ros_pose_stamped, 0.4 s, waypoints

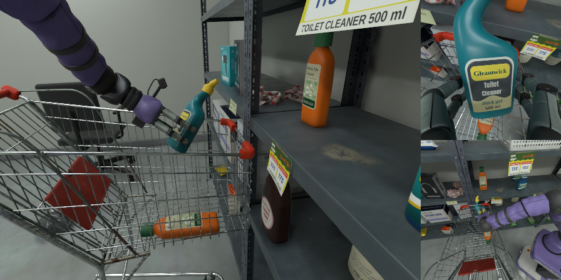R 645 175 966, 59 -49 -64, -55 -83 13, 77, tips 18 -48 147, 18 45 147, -18 46 147, -18 -47 147. Camera 187 -272 1204, 73 56 -39, 60 -80 -4
pose: {position: {x: 0.6454, y: 0.1753, z: 0.9655}, orientation: {x: 0.876, y: -0.234, z: 0.384, w: 0.176}}
gripper: {position: 0.0767}
thumb: {thumb_x: 0.0181, thumb_y: -0.0481, thumb_z: 0.1469}
index: {index_x: 0.0184, index_y: 0.0446, index_z: 0.1465}
middle: {middle_x: -0.0184, middle_y: 0.0456, middle_z: 0.1466}
ring: {ring_x: -0.0184, ring_y: -0.0470, ring_z: 0.1466}

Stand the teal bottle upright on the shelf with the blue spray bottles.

pose: {position: {x: 0.6575, y: 0.0959, z: 1.0247}, orientation: {x: 0.796, y: -0.270, z: 0.495, w: 0.220}}
gripper: {position: 0.0617}
thumb: {thumb_x: 0.0183, thumb_y: -0.0219, thumb_z: 0.1431}
index: {index_x: 0.0184, index_y: 0.0043, index_z: 0.1365}
middle: {middle_x: -0.0184, middle_y: 0.0041, middle_z: 0.1365}
ring: {ring_x: -0.0184, ring_y: -0.0033, ring_z: 0.1363}
